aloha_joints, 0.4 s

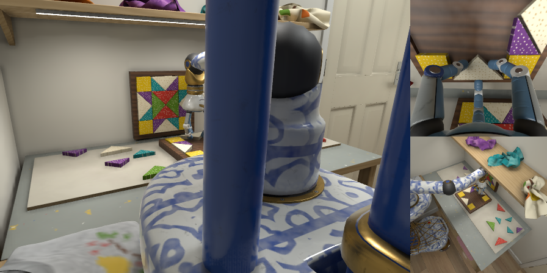R joints 45 85 77 62 -80 81 -46, 645 -158 49, 1 0 -100, 48 88 0, 43, tips 0 -30 146, 25 14 147, -25 14 146. Torso joints 544. Base. Camera -238 275 339, 84 -45 -29, -47 -88 2
[0.778, 1.485, 1.345, 1.077, -1.389, 1.407, -0.797, 0.30, 0.000, -0.030, 0.146, 0.025, 0.014, 0.147, -0.025, 0.014, 0.146, 0.544, 0.000, 0.000, 0.000]

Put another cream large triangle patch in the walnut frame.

[0.777, 1.485, 1.344, 1.075, -1.389, 1.406, -0.797, 0.33, 0.000, -0.033, 0.146, 0.028, 0.015, 0.147, -0.028, 0.016, 0.146, 0.544, 0.000, 0.000, 0.000]
